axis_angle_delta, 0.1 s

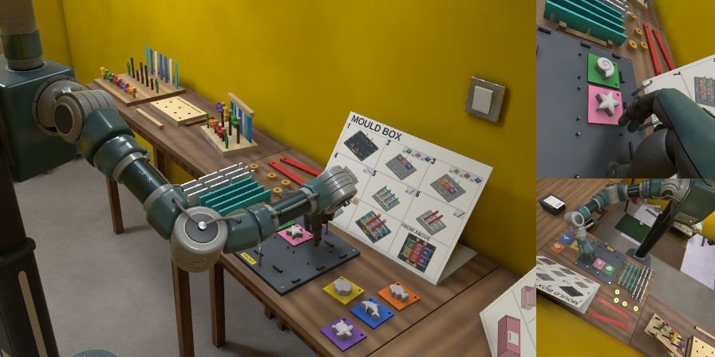R 413 -504 68, 2 -1 -100, 72 69 1, 46, tips 15 16 124, 23 77 126, 6 77 125, -10 40 66, -21 39 60. Base. Camera -521 -1031 833, 71 50 -50, 59 -81 2

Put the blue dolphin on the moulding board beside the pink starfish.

position: -2.5 -5.8 -0.3; rotation: 0.02 0.05 -1.00 9.5; gripper: 4.6; thumb: 0.0 0.0 0.0; index: 0.0 0.0 0.0; middle: 0.0 0.0 0.0; ring: 0.0 0.0 0.0; little: 0.0 0.0 0.0
base: 0.0 0.0 0.0
